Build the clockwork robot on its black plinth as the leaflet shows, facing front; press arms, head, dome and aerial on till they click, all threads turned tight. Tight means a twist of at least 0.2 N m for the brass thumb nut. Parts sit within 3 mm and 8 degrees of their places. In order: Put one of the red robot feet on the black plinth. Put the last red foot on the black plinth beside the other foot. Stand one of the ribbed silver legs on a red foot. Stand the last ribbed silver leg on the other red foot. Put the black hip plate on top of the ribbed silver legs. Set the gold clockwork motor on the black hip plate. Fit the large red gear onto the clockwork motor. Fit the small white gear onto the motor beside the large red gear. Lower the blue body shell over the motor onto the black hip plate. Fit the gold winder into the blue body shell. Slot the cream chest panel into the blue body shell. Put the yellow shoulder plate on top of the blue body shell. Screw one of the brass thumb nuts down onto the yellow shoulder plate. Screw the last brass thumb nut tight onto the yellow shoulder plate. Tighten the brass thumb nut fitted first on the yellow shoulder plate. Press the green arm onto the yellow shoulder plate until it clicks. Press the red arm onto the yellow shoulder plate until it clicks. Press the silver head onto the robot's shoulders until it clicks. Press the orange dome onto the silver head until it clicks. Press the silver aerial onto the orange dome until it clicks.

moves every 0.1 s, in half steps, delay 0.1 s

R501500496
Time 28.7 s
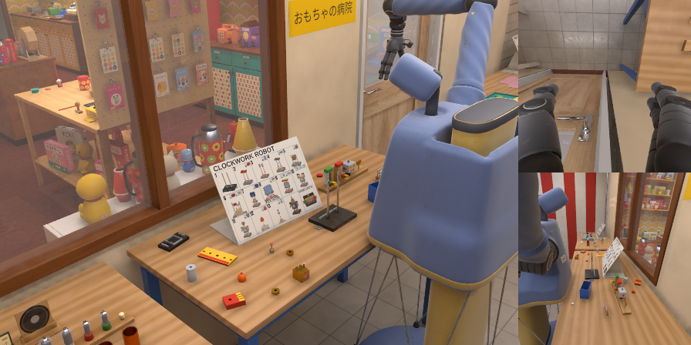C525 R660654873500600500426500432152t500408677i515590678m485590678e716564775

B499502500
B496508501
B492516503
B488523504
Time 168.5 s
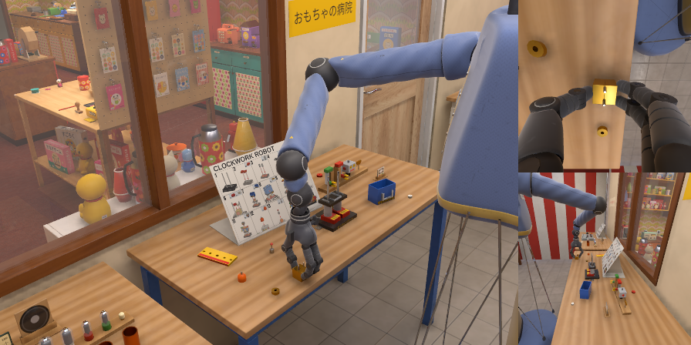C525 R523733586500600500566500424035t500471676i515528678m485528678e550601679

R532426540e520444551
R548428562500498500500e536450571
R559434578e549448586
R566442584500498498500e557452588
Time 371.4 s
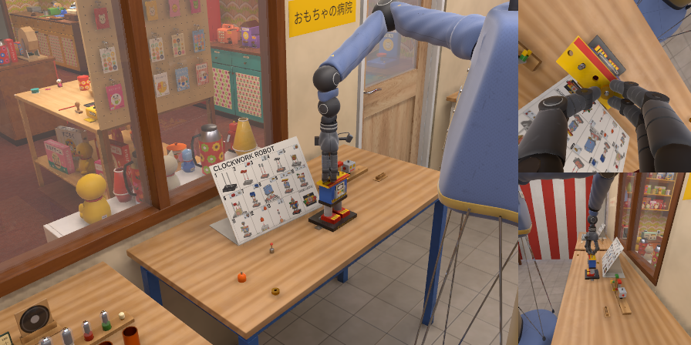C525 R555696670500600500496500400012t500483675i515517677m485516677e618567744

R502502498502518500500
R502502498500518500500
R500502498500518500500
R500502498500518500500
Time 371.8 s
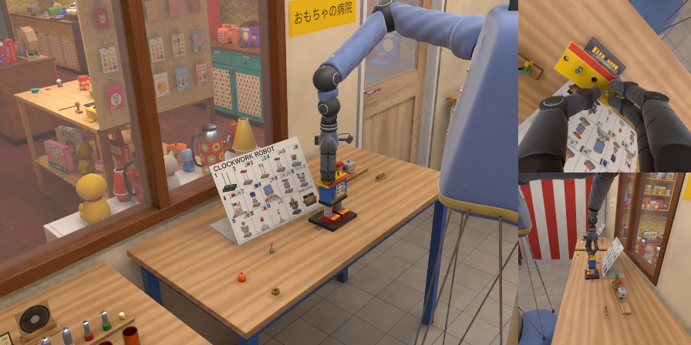C525 R555696670500600500482500402010t500483675i515517677m485516677e618568744

R501502496500518502500
R501502496500518502500
R500502498500518500500
R500502498500516500500e500494500
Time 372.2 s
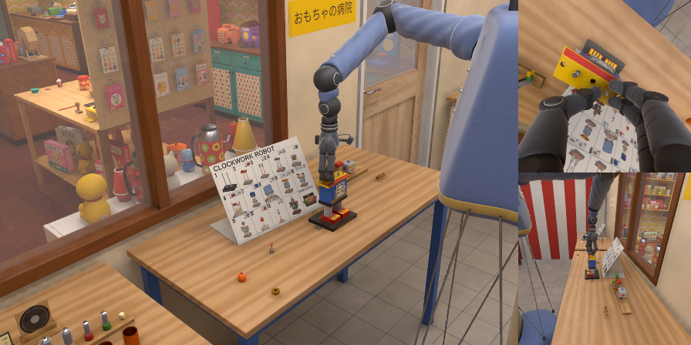C525 R555696670500600500468500405010t500484675i515516677m485517677e619569744

R500502498500512500500
R498502498500508500500
R498500498500508500500
R498502498502508500500
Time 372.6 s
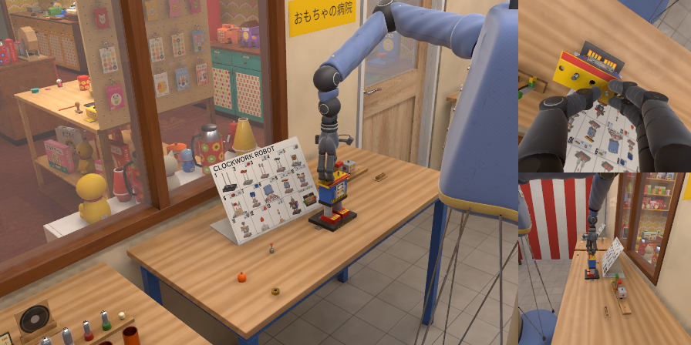C525 R555696670500600500463500407010t500483675i515515677m485517677e619568744

R498502498502508500500i500480491m500479491
R498500498500508500500
R498500498500508500500
R498502498500508500500
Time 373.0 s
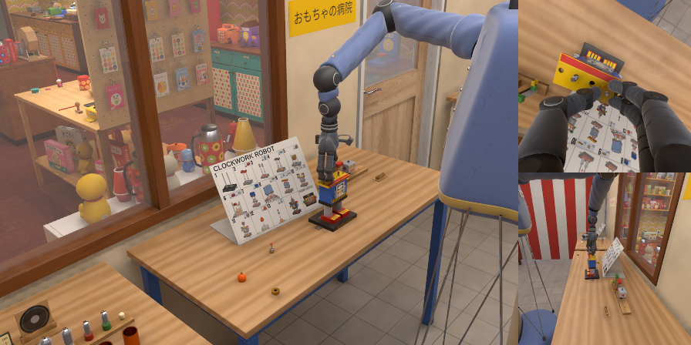C525 R555696670500600500459500409010t500483675i515515677m485517677e618568744

R498502498500508502500
R498500498500510502500
R498502498500510500500
R500500498500498500500
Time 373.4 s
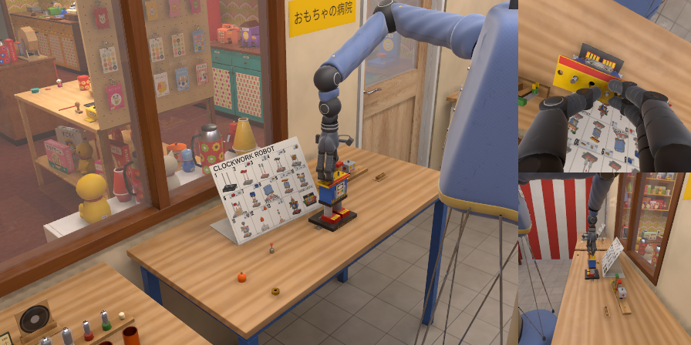C525 R556696670500600500454500411010t500483675i515515677m485517677e619569744

hold
hold
hold
hold
R500500498500492500500t500517492i500487495m500485494
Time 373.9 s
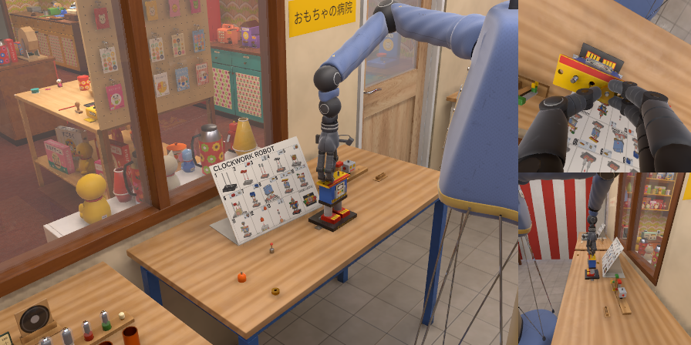C525 R556696670500600500457500410010t500483675i515515677m485517677e619569745

R500500498500482500500t500504498i500497499m500496499
R500500498502488500500t500499500i500501500m500501500
Rt500498500i500502500m500502500
R501498496500500500500t500497500i500503500m500503500
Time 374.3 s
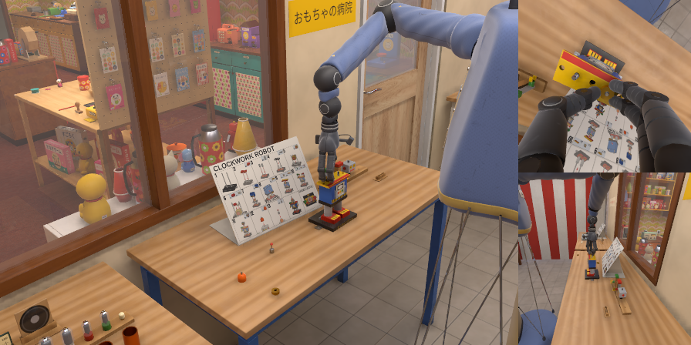C525 R555696670500600500465500406014t500481675i515517677m485519677e619569744

R501496496t500495500i500506500m500505500
Rt500491501i500509500m500509500
Ri500508500m500506500
Rm500503501
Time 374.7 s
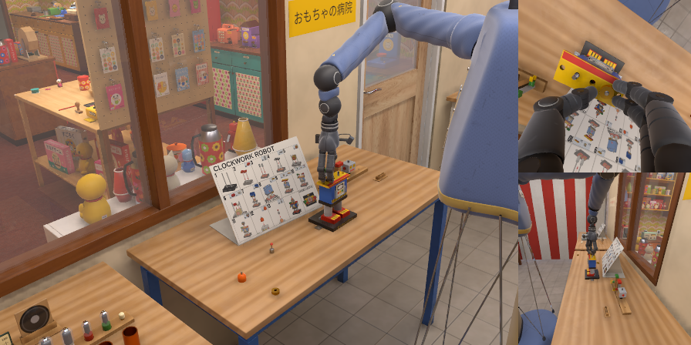C525 R555695670500600500465500406031t500473676i515526678m485527677e619568744

R500500498
R500496498
R500476498
R501454494
